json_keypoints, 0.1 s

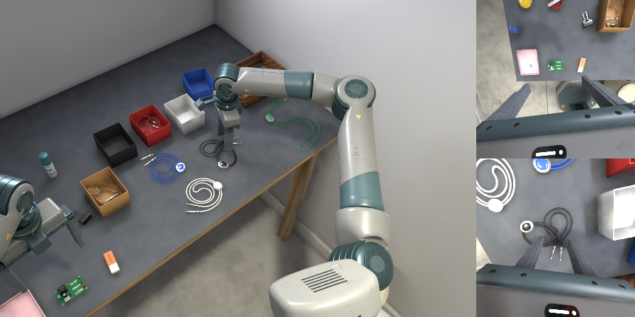R 632 -413 30, 0 0 -100, 86 -50 0, 60. L 568 206 201, 0 0 -100, 0 -100 0, 128. Camera 70 247 1056, 37 -49 -79, -74 -66 6
{"right": {"points": [631.6, -412.3, 150.5, 597.3, -392.7, 30.4, 666.2, -432.7, 30.6]}, "left": {"points": [568.6, 206.2, 320.7, 568.5, 132.4, 200.6, 568.2, 280.4, 200.8]}}

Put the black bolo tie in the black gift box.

{"right": {"points": [631.1, -412.5, 132.2, 597.0, -392.7, 12.0, 666.0, -432.7, 12.3]}, "left": {"points": [568.4, 206.6, 320.7, 568.4, 132.7, 200.6, 568.1, 280.7, 200.7]}}
